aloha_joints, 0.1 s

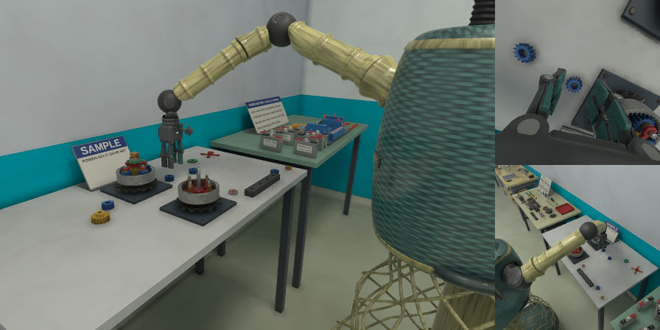R joints 120 31 27 81 -50 -54 -145, 865 -353 86, 0 0 -100, 23 97 0, 48. Torso joints 633. Base. Camera 385 744 483, 15 -93 -33, -98 -17 3
[2.092, 0.546, 0.474, 1.417, -0.879, -0.950, -2.522, 0.43, 0.633, 0.000, 0.000, 0.000]

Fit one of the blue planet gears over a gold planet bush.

[2.066, 0.552, 0.486, 1.401, -0.895, -0.939, -2.511, 0.43, 0.633, 0.000, 0.000, 0.000]
